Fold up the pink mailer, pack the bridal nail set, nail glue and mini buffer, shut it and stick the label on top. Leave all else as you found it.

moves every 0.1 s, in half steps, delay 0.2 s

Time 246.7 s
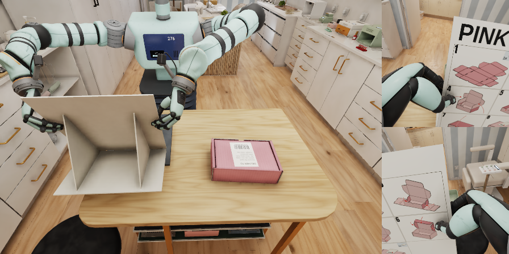C540 R411583357575566493470525408000t512531603i517540604m504542605e353550450 L476583360425565487463475589000t512471603i517462604m504459604e551534441

R536462548 L540464550e541474536
R537464552 L540466550
R534466549 L538468548
R521478530 L525480530
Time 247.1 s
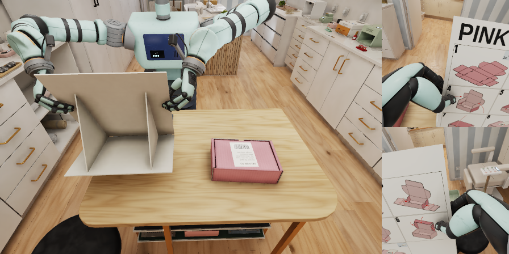C540 R418574366575566493470525408000t512531603i517540604m504542605e351545454 L483574369425565487463475590000t512471603i517462604m505459603e561527449

hold
hold
hold
L502496504i498518490m499511493
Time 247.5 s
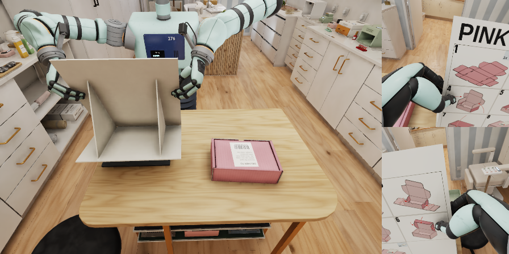C540 R422571372575566493470525408000t512531603i517540604m505542605e351544455 L487571374425565487463475590000t512471603i517462604m505459603e564526452

Rt506529485i498483490m500487491 B498506500
B494516500
B490527500
B486538500
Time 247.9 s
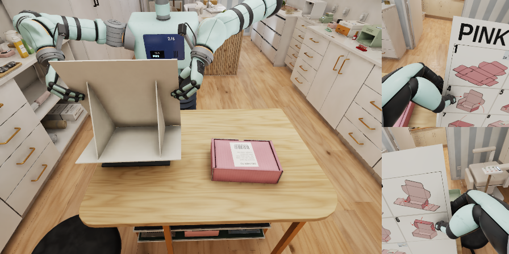C540 R423572372576565494470525408000t512531603i518540604m504542605e354544457 L487572375426566488463475590000t512471603i517462604m505460603e568526454

B482547500
B480553500
B479556500
B479558500
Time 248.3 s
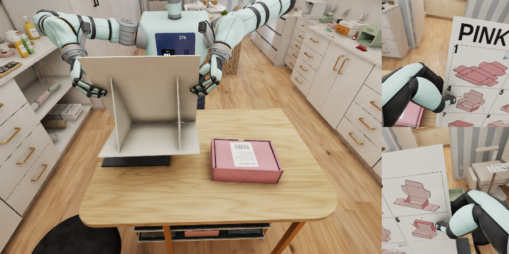C540 R446571381575566494470525408000t512531603i518540604m504542605e373544465 L510571384425565488463475590000t512471603i517462604m505460603e588526462

Lt506470485m500512492 B479558501
B480555501
B482549500
B484542500
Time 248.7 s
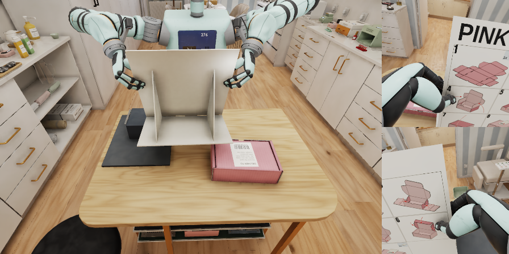C540 R468571390575566494470525408000t512531603i518540604m504542605e398544475 L532572393425565488463475590000t512471603i517462604m504460603e612526472

B487533500
L492496499 B492522500
B496511500
hold
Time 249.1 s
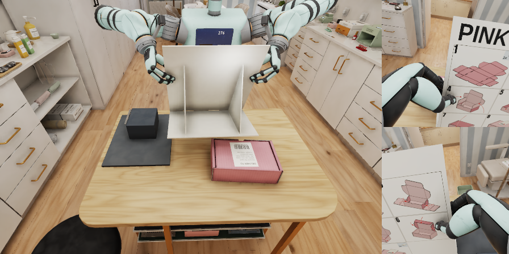C540 R486571398575566494470525408000t512531603i518540604m504542605e413544481 L550571401425565488463475590000t512471603i517462604m504460603e627526478

hold
Lt507469484i498517490
hold
hold
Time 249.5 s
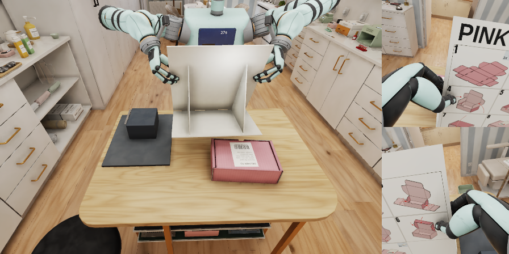C540 R485572397575565494470525408000t512531603i518540604m504542605e414544481 L550572400426566488463475589000t512471603i517462604m504460603e628526479

hold
hold
R498498502
Ri498484490m501486490 Li498516491m501512491
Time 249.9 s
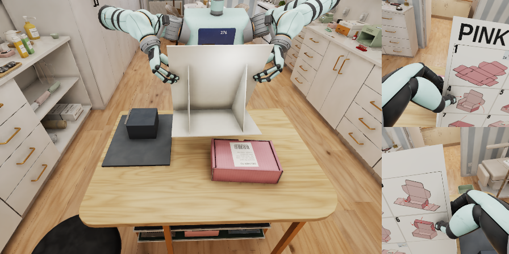C540 R486571398575566494470525408000t512531603i518540604m504542605e414544482 L551571401425565488463475590000t513471603i517462604m504460603e628526479

R502496504 L502496504
R527498517 L527498517
R559502534 L559502536
R578502546 L580504546
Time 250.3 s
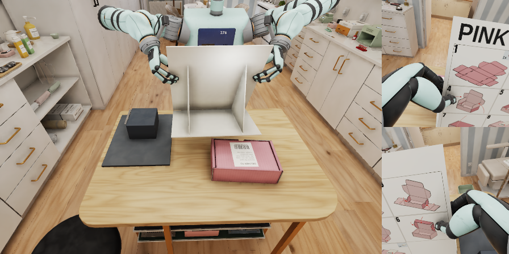C540 R486571398575566494470525408000t512531603i518540604m504542604e414544481 L551572401426566488463475590000t513471603i517462604m504460603e630527480

R584500548 L584504546
R582502546 L582506546
R576506543 L578508546
R570512541 L570512543
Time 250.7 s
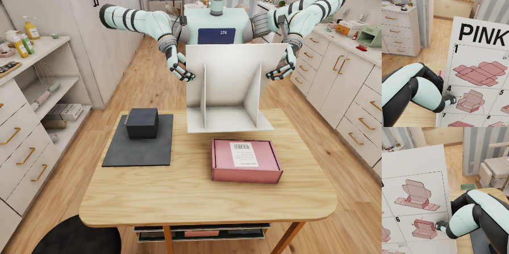C540 R506573408575566493470525408000t512531603i518540604m504542604e419541477 L570573411425565487463475590000t512471603i517462604m504460603e644530493

R565520540 L565518540
R557526537 L559528536
R551534533 L551534531
R544540526 L544540528
